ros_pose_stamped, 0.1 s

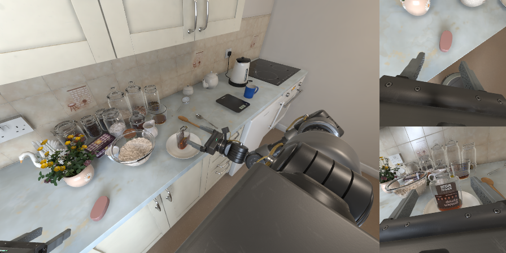R 469 -429 136, 97 26 -1, 26 -97 0, 110. L 447 151 163, 45 -46 -77, -71 -71 1, 72. Camera 111 -57 654, 55 -50 -67, -68 -74 0
right_pose: {position: {x: 0.4687, y: -0.4286, z: 0.1363}, orientation: {x: -0.703, y: -0.091, z: -0.699, w: 0.091}}
right_gripper: {position: 0.1100}
left_pose: {position: {x: 0.4468, y: 0.1513, z: 0.1627}, orientation: {x: 0.869, y: -0.359, z: 0.313, w: 0.133}}
left_gripper: {position: 0.0720}

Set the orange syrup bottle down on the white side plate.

right_pose: {position: {x: 0.4603, y: -0.4304, z: 0.1474}, orientation: {x: -0.702, y: -0.091, z: -0.700, w: 0.092}}
left_pose: {position: {x: 0.4469, y: 0.1515, z: 0.1626}, orientation: {x: 0.869, y: -0.359, z: 0.313, w: 0.132}}
